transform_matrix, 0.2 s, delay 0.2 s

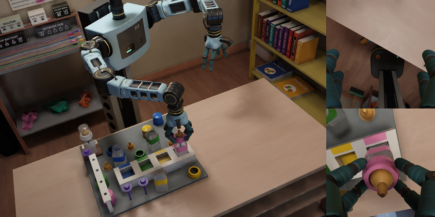R 611 -319 147, 1 0 -100, 72 69 1, 36, tips 19 -26 130, 19 27 131, -19 26 131, -19 -26 131. L 538 92 254, 0 0 -100, 0 -100 0, 112, tips 19 66 131, 19 -66 131, -19 -66 131, -19 66 131. Base. Camera 1221 -1055 1107, -52 56 -64, 79 60 -11
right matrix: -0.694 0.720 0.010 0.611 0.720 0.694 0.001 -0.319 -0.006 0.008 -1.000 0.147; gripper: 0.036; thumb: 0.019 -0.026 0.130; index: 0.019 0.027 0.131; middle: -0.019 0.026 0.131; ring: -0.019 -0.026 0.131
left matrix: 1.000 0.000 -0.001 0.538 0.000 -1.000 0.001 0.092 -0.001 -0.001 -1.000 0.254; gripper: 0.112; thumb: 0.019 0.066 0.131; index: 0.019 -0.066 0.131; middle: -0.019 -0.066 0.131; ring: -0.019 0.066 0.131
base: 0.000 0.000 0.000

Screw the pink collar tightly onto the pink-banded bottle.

right matrix: -0.546 0.838 0.006 0.611 0.838 0.546 -0.001 -0.319 -0.004 0.005 -1.000 0.147; gripper: 0.041; thumb: 0.019 -0.029 0.130; index: 0.019 0.030 0.131; middle: -0.019 0.030 0.131; ring: -0.019 -0.029 0.131
left matrix: 1.000 0.000 -0.001 0.539 0.000 -1.000 0.002 0.091 -0.001 -0.002 -1.000 0.254
